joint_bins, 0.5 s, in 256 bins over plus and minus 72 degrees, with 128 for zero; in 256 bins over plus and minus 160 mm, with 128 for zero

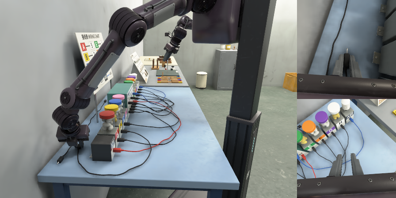R joints 39 57 -44 121 -78 -46 -50, 496 -222 285, 53 0 -85, 0 -100 0, 20. L joints 30 67 -90 44 -7 45 -133, 379 570 18, 39 -39 -84, -71 -71 0, 13. Torso joints 917. Base. Camera -316 958 462, 60 -73 -31, -77 -63 0

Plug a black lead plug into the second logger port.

128 128 128 128 128 128 128 46 125 154 132 157 130 121 136 0 128 128 128 128
